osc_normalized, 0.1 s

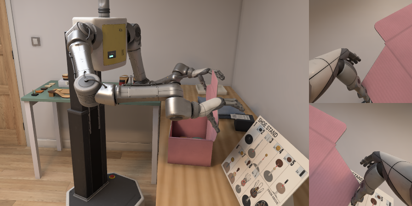R 827 -218 297, 56 48 -67, 53 41 74, 104, tips 9 -11 133, 25 112 135, 7 113 136, -11 113 131. L 637 264 300, 74 1 -67, -67 -5 -74, 104, tips 9 11 133, 25 -112 135, 7 -113 135, -11 -114 131. Base. Camera 1014 -1222 693, -43 84 -33, 88 47 2

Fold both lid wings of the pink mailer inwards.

[-0.035, 0.009, -0.001, 0.005, 0.025, 0.015, -0.86, 0.000, 0.000, 0.000, 0.000, 0.000, 0.000, 0.000, 0.000, 0.000, 0.000, 0.000, 0.000, -0.017, -0.031, -0.003, -0.037, 0.024, -0.019, -1.00, 0.000, 0.000, 0.000, 0.000, 0.000, 0.000, 0.000, 0.000, 0.000, 0.000, 0.000, 0.000, 0.000, 0.000, 0.000]
